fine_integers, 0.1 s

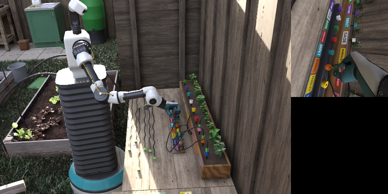R 544 -569 89, 42 -51 -75, 72 69 -7, 0, tips 23 36 125, 16 57 126, 7 45 63, -10 43 55, -22 42 51. Base. Camera 118 -2049 1066, 14 87 -47, 98 -19 -6
54403,-56895,8871,9360,22819,-4416,49,2326,3563,12481,1643,5713,12556,660,4511,6268,-988,4324,5549,-2213,4212,5059,0,0,0

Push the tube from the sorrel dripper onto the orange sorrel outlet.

54385,-56878,8836,9536,22980,-4025,0,2114,4968,11984,1843,4313,11957,654,4504,6331,-1006,4261,5586,-2178,4213,5056,-9,-20,0
